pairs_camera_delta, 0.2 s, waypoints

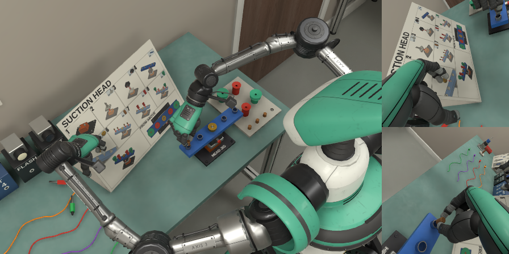R -9 43 1303, -2 58 81, -59 65 -48, 1, tips 15 35 124, 16 58 125, 6 45 63, -10 43 56, -22 42 51. L -274 99 1198, 0 55 83, -29 80 -53, 65, tips 15 -7 125, 24 -87 126, 7 -87 125, -10 -41 66, -21 -39 59. Base. Camera 2099, -1 -56 -83

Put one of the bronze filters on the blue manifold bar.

R: position x=+0 y=+0 z=+5 rotation rx=-0.5 ry=+0.0 rz=+0.0 grip=-1 thumb thumb_x=+1 thumb_y=+10 thumb_z=-3 index index_x=+2 index_y=-9 index_z=-3 middle middle_x=+0 middle_y=+0 middle_z=+0 ring ring_x=+0 ring_y=-1 ring_z=+0 little little_x=+0 little_y=+0 little_z=+0 | L: position x=+0 y=+0 z=+0 grip=+1 thumb thumb_x=+0 thumb_y=+0 thumb_z=+0 index index_x=+0 index_y=+0 index_z=+0 middle middle_x=+0 middle_y=+0 middle_z=+0 little little_x=+0 little_y=+0 little_z=+0
